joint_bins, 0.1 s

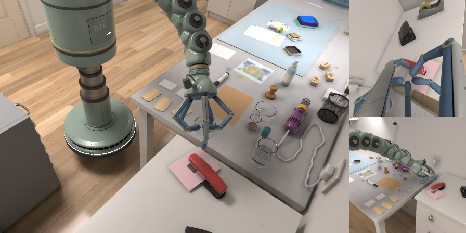R joints 24 30 -15 8 -65 14 -85, 810 -230 118, 56 -56 -60, -42 43 -80, 8, tips 0 0 191, 15 -5 133, 9 12 133, -9 12 133, -15 -5 133. Torso joints 226. Camera 975 -660 692, -37 58 -72, 79 61 9

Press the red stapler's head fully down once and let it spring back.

130 129 127 128 124 128 132 12 128 128 128 128 128 128 128 128 128 128 128 128 128 128 128 128
